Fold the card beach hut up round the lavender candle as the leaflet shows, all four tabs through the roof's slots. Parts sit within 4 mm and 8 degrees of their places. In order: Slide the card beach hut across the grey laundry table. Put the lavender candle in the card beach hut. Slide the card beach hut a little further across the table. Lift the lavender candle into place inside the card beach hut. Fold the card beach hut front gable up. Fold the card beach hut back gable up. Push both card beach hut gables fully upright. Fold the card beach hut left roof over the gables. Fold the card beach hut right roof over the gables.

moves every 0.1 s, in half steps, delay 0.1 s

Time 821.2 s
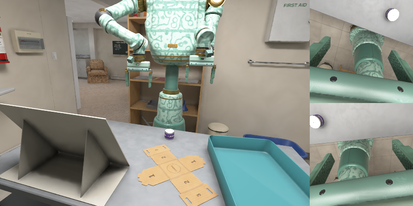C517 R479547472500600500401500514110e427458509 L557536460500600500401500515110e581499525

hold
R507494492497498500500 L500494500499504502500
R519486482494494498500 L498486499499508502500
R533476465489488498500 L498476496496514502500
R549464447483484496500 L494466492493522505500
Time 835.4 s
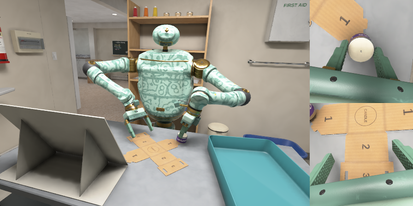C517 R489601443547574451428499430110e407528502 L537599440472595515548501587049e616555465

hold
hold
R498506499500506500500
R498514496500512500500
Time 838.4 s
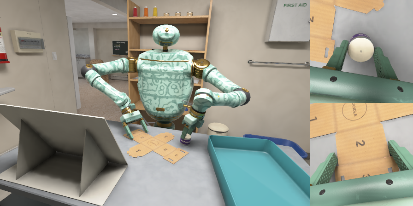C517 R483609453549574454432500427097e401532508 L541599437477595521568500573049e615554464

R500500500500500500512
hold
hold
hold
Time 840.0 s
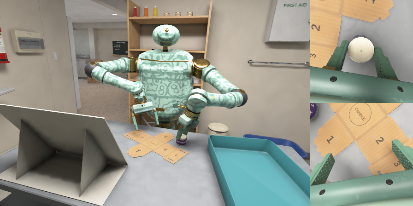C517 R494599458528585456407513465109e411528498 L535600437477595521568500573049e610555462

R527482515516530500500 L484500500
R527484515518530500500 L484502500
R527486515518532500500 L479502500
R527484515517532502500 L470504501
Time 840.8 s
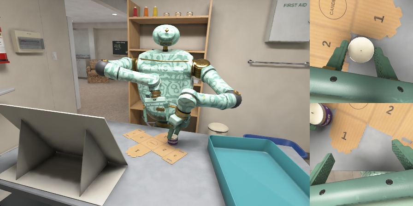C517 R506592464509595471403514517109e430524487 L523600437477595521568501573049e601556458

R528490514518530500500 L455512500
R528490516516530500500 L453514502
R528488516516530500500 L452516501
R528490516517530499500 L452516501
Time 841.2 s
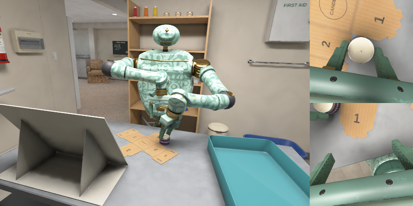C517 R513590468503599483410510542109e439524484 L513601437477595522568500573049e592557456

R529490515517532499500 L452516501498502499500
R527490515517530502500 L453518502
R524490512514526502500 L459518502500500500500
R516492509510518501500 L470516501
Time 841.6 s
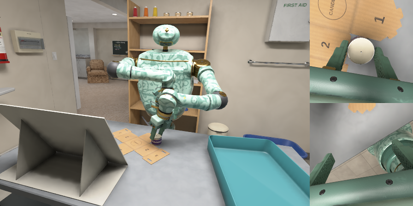C517 R519587471500600496422502563109e447525482 L503601436478595522569500572048e582557454

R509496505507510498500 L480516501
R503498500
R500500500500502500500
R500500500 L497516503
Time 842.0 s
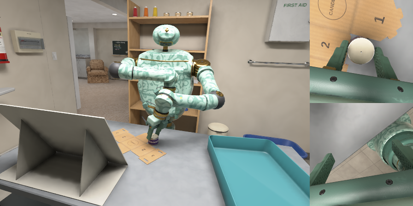C517 R521587472500600500427500568109e450526482 L500601436477595522569500572048e578557454

hold
L497516503500500500540
L497516503500500500540
L496514502500500500540
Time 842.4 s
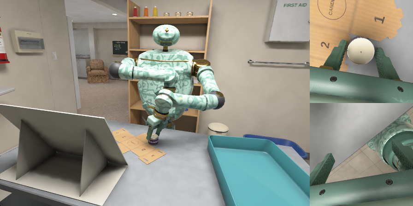C517 R521587472500600500427500569109e450526482 L500603437478595522569500572069e578557454

L500500500499500502510
hold
hold
L500500500500496500500
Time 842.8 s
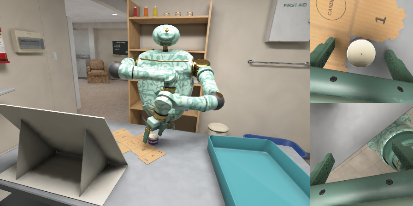C517 R521587472500600500427500569109e450526482 L500604437477595521569500572095e578558455

L499500502500490500500
L499500502500482500500
L500502500500474500500
L500502500500470500500
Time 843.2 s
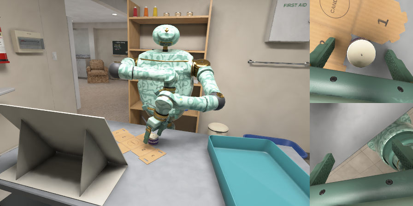C517 R521587472500600500427500569109e450526482 L500604436475595519561500579095e579558455

L500502500500466500500e513512506
L500502500500466500500
L498502499500466500500
L498504499500466500500
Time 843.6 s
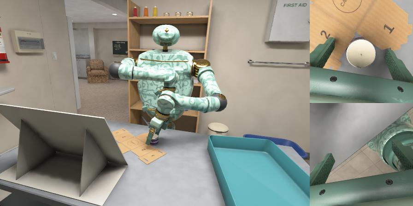C517 R521587472500600500427500569109e450526482 L500604436471595512539500592095e582560456

L500504500500464500500
L501502498500464500500
L500502500500466500500
L500502500500468500500
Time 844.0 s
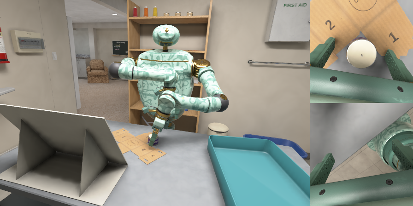C517 R521587472500600500427500569109e450526482 L500605436469595504512500599095e585561456

L500502500500466500500
L503502500500466500500
L503502500499468502500
L500502500499472502500
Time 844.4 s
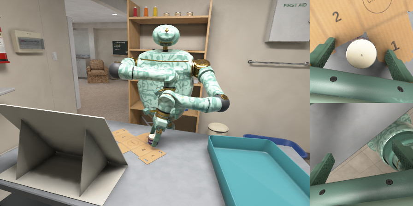C517 R521587472500600500427500569109e450526482 L500606435469595495486500599095e586561457

L500502500500480500500
L500500500500488500500
hold
hold
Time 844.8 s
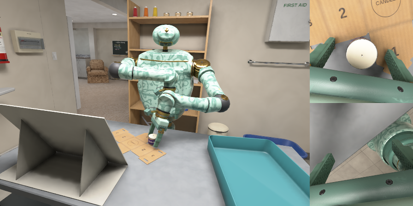C517 R521587472500600500427500569109e450526482 L500606435470595491472500596095e586562457

L500500503500500500460
L500500503500500500460
L500500500500500500460
L500498500500500500486
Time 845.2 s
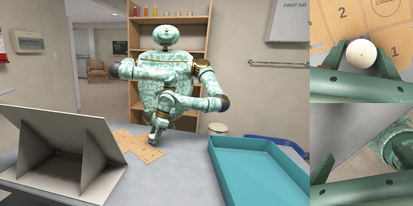C517 R521587472500600500427500569109e450526482 L500606435470595491472500596053e587562457

hold
hold
L499498502500502500494
L494490500
L489480501
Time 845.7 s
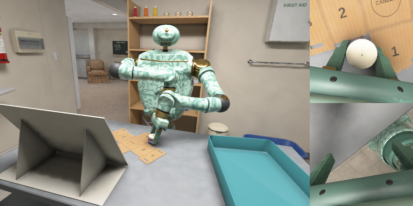C517 R521587472500600500427500569109e450526482 L500606435470595491473500596049e586562457

L483474501500506500500
L479474500500516500500
L479482500500524500500
L479492503500532500500
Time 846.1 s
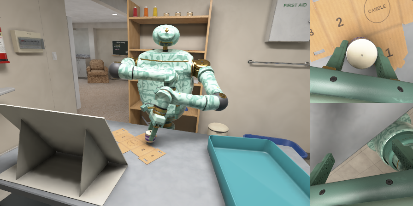C517 R521587472500600500427500569109e450526482 L496601435469595494481500598049e583559455

L479498503500534500500
L480498501500534500500
L482498503500536500500
L482498503499536502500
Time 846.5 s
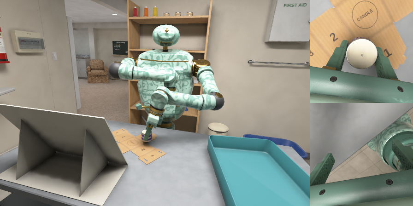C517 R521587472500600500427500569109e450526482 L491601435469595503507500600049e578558455

L482498503499534502500
L482498503500534500500
L482498503500534500500
L482498503498534499500
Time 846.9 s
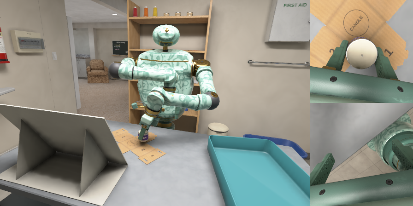C517 R521587472500600500427500569109e450526482 L487601436470595511534500594049e572558454

L482498503498536499500
L482498503500536500500
L483498501500534500500
L482500500499532502500
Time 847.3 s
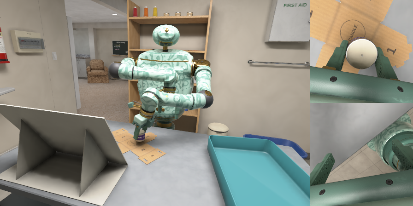C517 R521587472500600500427500569109e450526482 L483601436475595519559500581049e564556455

L476504500499524502500
L470508501500516500500
L473510501498508499500
L482508500
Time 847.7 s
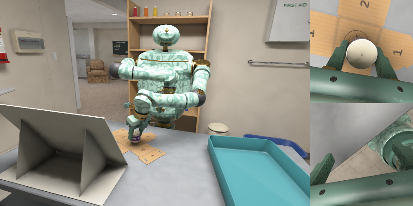C517 R521587472500600500427500569109e450526482 L477603436478595523572500570049e555555456

L492504501
L497500500
hold
hold
hold
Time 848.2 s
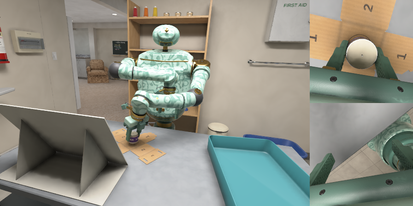C517 R521587472500600500427500569109e450526482 L475604436478595522572500570049e552555457

L502498501500502500500
L500500500
L500502500
L500504500
L500508500
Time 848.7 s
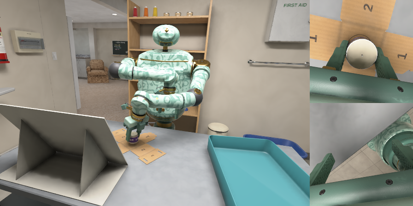C517 R521587472500600500427500569109e450526482 L475604436479595522572500569049e551555457

L499508502
L500504500502498501500
L500502500
L500500500500500500500
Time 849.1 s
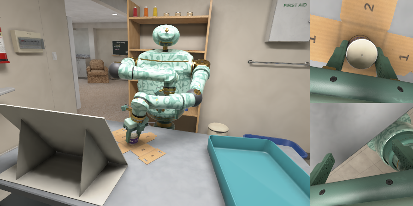C517 R521587472500600500427500569109e450526482 L475606436478595523572500569049e551555458

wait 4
L502498501
hold
L500498503
hold
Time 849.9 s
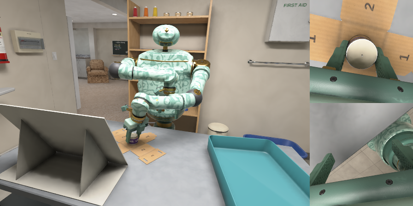C517 R521587472500600500427500569109e450526482 L475606436478595523572500569049e551555458

hold
L502498501500500500540
L502498501500500500540
L500500500500500500540
L500500500500500500520
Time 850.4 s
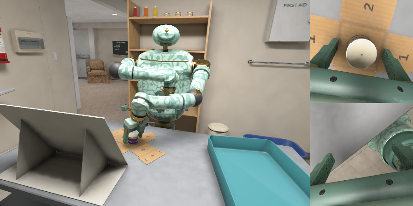C517 R521587472500600500427500569109e450526482 L475606436478595523572500569089e551555458

hold
hold
L503498500
L512498489502500501500
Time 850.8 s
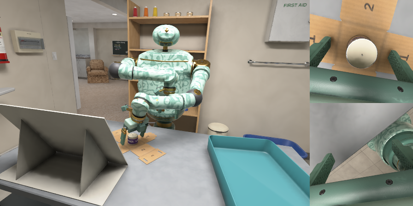C517 R521587472500600500427500569109e450526482 L475606436478595523572500569109e551555458

L524498476503500505500
L542498457508500509500
L557498443512500510500
L555502442511500509500
